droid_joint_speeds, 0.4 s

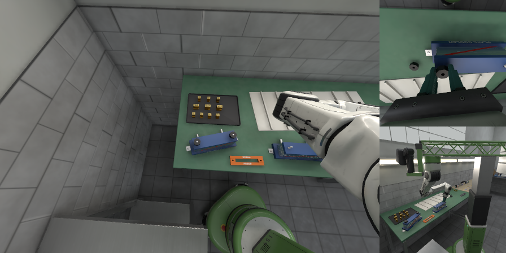R joints 53 47 86 101 -32 -108 -115, 224 -417 945, 26 -14 -96, 49 87 0, 29. Torso joints 593. Base. Head -37 66. Camera 490 159 1491, 33 -25 -91, -60 -80 0

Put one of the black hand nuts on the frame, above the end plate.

[0.00, 0.00, -0.01, 0.00, 0.00, -0.01, 0.00, 0.58, 0.000, 0.000, 0.000, 0.000, 0.00, 0.00]
